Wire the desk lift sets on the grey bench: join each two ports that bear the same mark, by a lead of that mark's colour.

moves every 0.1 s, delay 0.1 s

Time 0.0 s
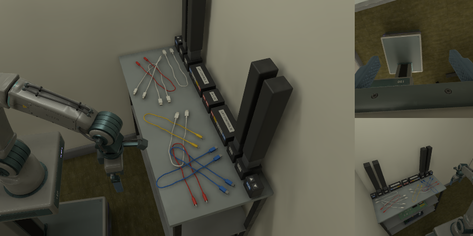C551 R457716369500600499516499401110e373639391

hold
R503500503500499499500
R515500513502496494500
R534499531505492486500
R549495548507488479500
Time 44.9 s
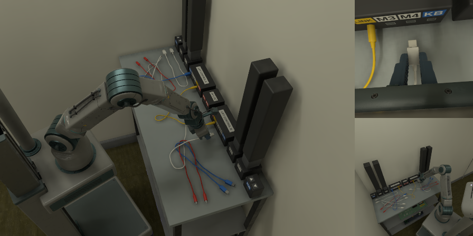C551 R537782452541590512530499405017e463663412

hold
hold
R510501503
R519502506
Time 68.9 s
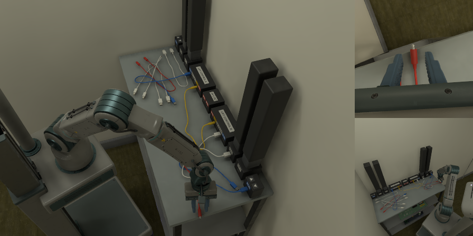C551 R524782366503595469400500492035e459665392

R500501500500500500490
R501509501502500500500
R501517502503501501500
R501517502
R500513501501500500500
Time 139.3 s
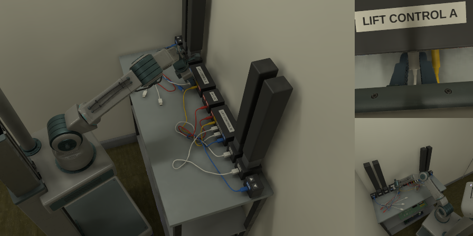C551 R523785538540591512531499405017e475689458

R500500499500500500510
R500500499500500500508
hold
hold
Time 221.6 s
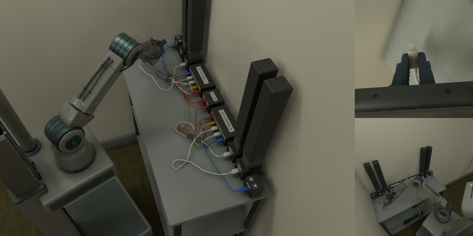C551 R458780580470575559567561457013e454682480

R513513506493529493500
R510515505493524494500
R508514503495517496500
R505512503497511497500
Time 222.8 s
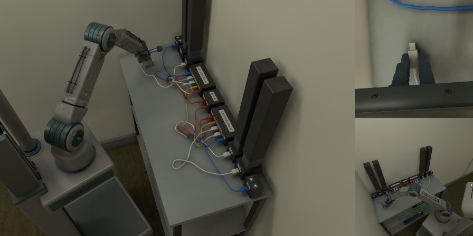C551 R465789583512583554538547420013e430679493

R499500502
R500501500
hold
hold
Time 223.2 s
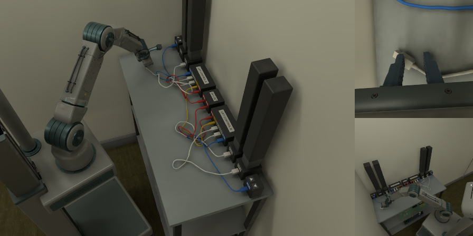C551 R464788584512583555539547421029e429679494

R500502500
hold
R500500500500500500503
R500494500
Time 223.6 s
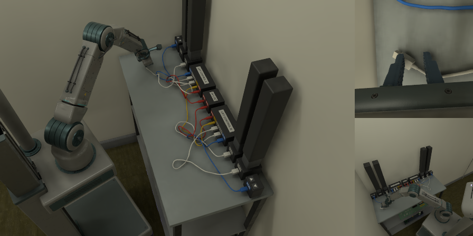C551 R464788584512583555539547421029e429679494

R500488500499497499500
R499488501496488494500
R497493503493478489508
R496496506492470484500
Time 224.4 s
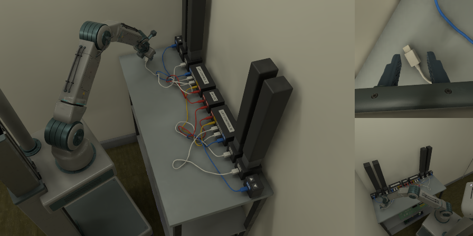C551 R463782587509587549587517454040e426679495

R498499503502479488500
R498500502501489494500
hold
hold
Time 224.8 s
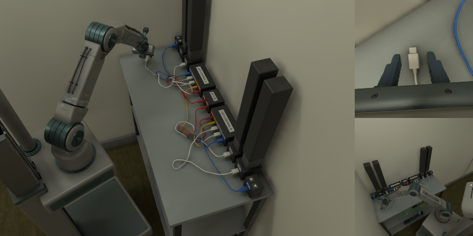C551 R461782589508584553599500485040e431679492

R500501500502500500490
R499507498507500499500
R499512497511501499500
R500512497508501499500
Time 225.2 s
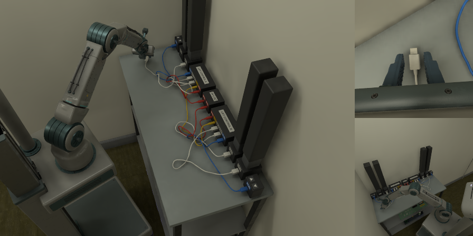C551 R461783589508582557599500486030e434679491

R500510499
R498508500501500500500
R499505500
hold
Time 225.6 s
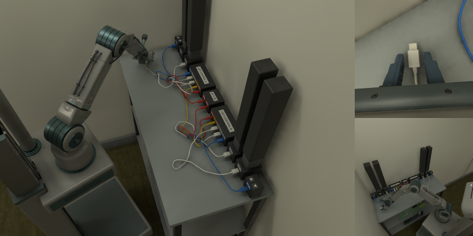C551 R461788588510577563599500485030e441682489

hold
R500500500500500500470
hold
hold
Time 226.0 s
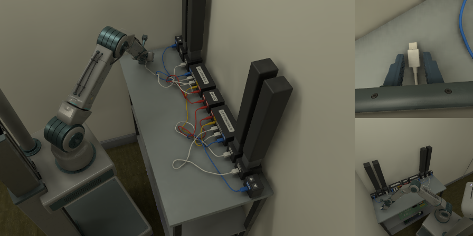C551 R461788588510577563599500485018e442682489

hold
hold
hold
R500490500
R501481500500501500500
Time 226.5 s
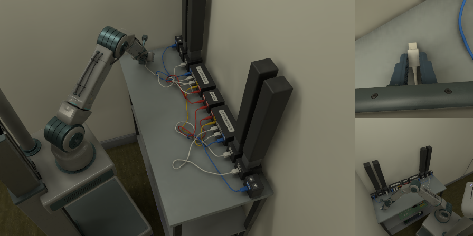C551 R461788588510577563599500485017e442682489

R508479499498510500500
R517483499497521501500
R526488501497529501500
R535492501497532501500
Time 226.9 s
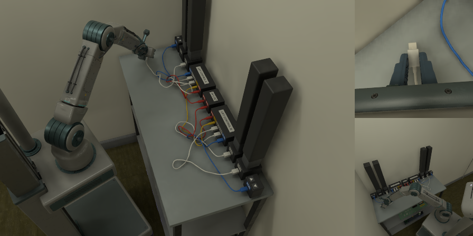C551 R466780588521579558594501465017e430677491

R539497501497534501500e444531533
R540500501497535501500
R540504502497535501500
R538507503498534501500
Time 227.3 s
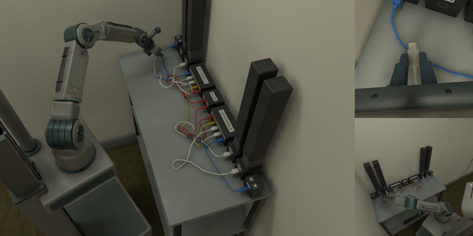C551 R483779588543582538565501424017e407688505

R531510502499529501500
R522511502499522501500
R511507501500512501500
R504503500500504500500
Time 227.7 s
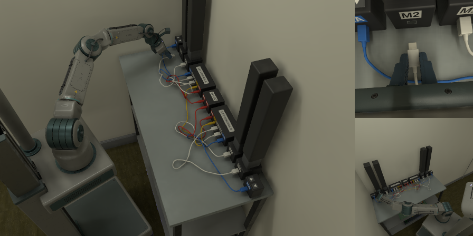C551 R494783589553583517531500405017e408711513

hold
hold
R510497504499500499500
R520494508499500498500
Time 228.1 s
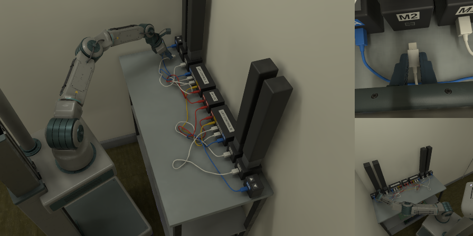C551 R495783590553583516530499405017e409713514

R519498506
R512502503
R506502502
R506503501
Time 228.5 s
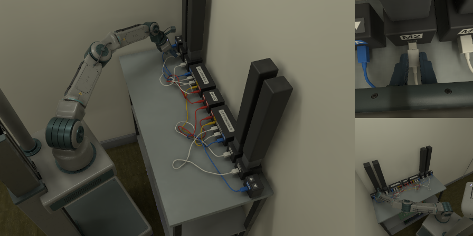C551 R501782592555582515530498405017e417718513

R505502502
R505499502
R505500501
hold
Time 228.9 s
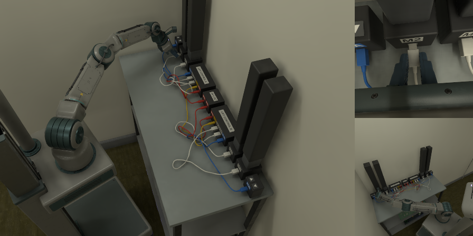C551 R502783592554583515530498404017e420721513

R505500501
hold
R504500501
R506500501
R509500502500500499500
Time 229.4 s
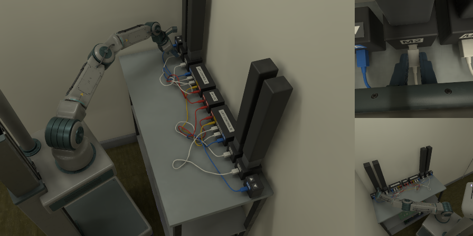C551 R503783592554583515530498405017e420721513

R513500503
R517500505
R516500505
R512500503
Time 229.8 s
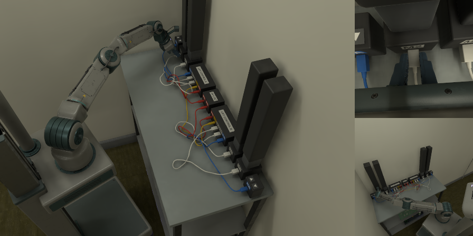C551 R505783593553584514530497405017e426724512

R507500502
R502500500
R501500499
R500500499
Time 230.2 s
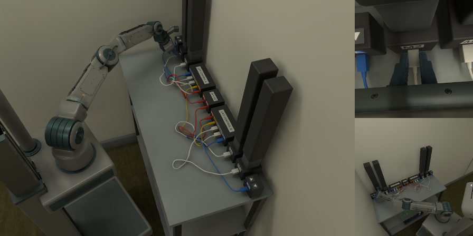C551 R505783593554583515530498405017e424723512

hold
R500500499
hold
R500500499
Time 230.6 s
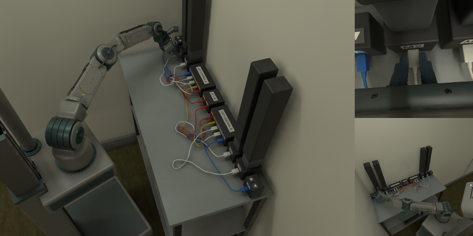C551 R505783593554583515530498405017e423722513

R500500499500501500510
R500500499500500500508
hold
hold
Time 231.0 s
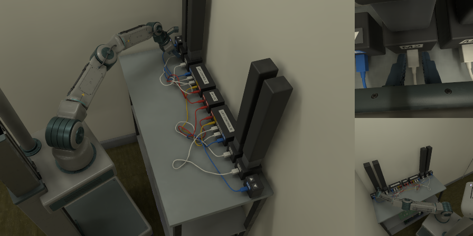C551 R505783593554583515530498405025e422722512

hold
hold
R501500499
hold
R501500500500501500500
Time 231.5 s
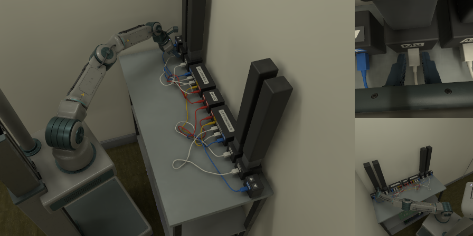C551 R504783593554583515530498405025e422722513

hold
hold
R494490497
R487480494
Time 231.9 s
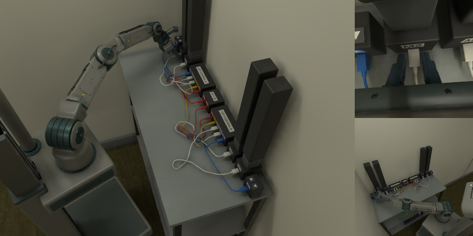C551 R504783593554583515529498404025e423722513

R484474485500499501500
R486475474499500503540e469459496
R484477463499500504540e467453491
R480480455499500504540e467448485
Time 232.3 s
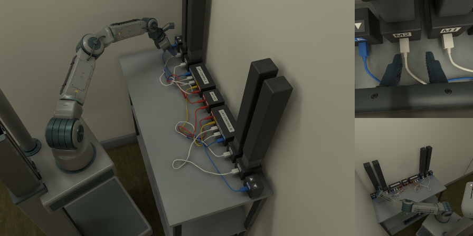C551 R498772584552584515530498405052e411708512

R478482450499500505540e471449480
R478484448499500505533
R478487448498500505500
R478488450498500505500
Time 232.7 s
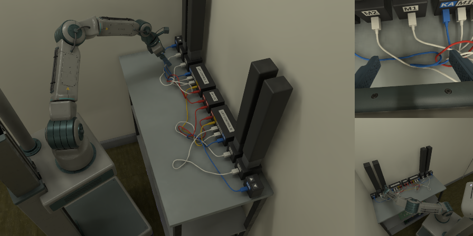C551 R489765563546587515530500405110e398685504

R483490459499501504500
R488492469499501503500
R493496484
R498499495
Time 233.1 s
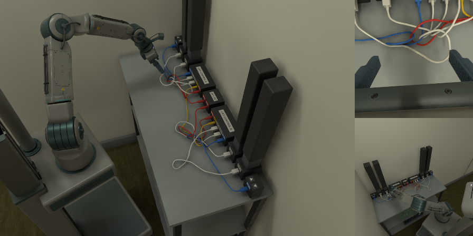C551 R482761547542590514530500405110e393670493

R501500500
hold
hold
hold
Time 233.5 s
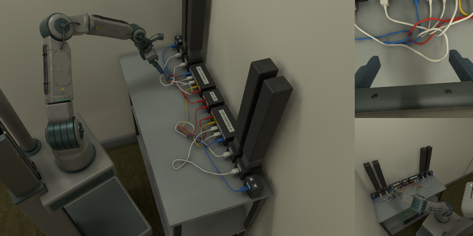C551 R481761546542590513530500405110e393669492

hold
hold
hold
hold
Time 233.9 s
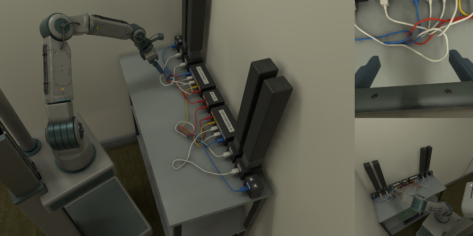C551 R482761546542590513530500405110e393670492

hold
hold
hold
hold
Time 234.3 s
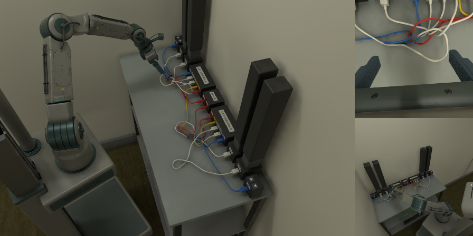C551 R482761546542590513530500405110e393670492

done
